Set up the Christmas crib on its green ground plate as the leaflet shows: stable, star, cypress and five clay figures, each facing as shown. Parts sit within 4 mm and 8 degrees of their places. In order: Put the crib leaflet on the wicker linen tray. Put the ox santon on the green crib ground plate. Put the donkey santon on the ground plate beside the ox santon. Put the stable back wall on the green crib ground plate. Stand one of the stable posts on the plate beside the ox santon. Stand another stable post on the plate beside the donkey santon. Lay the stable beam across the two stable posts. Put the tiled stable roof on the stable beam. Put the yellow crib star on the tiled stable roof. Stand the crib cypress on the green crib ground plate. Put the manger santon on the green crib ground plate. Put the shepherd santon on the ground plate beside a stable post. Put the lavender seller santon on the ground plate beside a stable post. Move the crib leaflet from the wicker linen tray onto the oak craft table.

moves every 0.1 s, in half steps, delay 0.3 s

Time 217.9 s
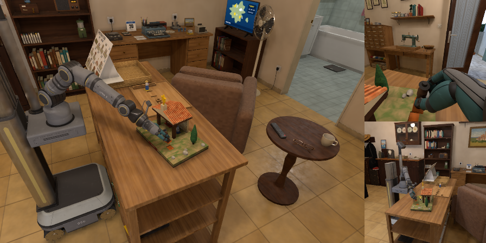C536 R483668446567571522541490409011t513527605i518551606m504551605e372610488

hold
R502502502500502500500
R500500502
hold
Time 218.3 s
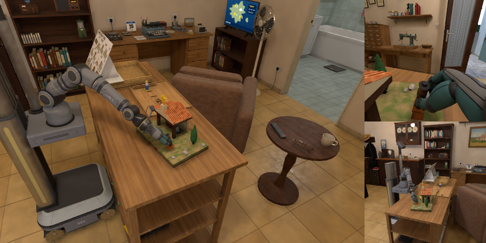C536 R486674447568571519538489408011t513527605i518551606m504551605e378614493

hold
R500504502498500502500
R502510504496500504500
R502514504
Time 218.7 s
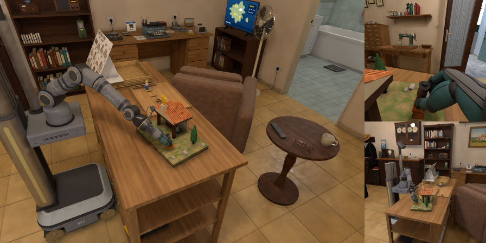C536 R486675448568571519537489408011t513527605i518551606m504551605e379614494

R502514504
R500510502
hold
R492502500
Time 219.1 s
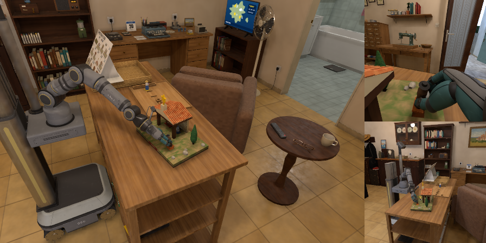C536 R486676448567572518537489408011t513527605i518551606m504551605e379615495

R490502503500500502500
R494500502501500512500
R504502502501500524500
R512502499504500534500
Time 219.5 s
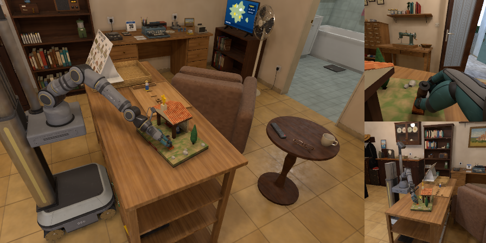C536 R486677448567572518537488408011t513527605i518551606m504551605e380615496

R516502499504500538500
R512502499504500528500
R508502498
R504500500
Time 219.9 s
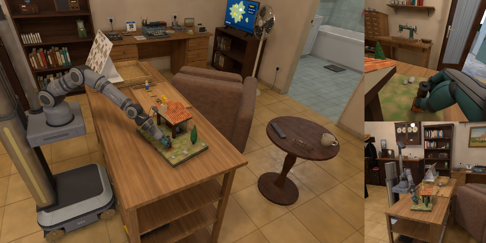C536 R486678448557580519538494408011t513527605i518551606m504551605e380616495

hold
hold
hold
Rt500505499i499497499m500498500
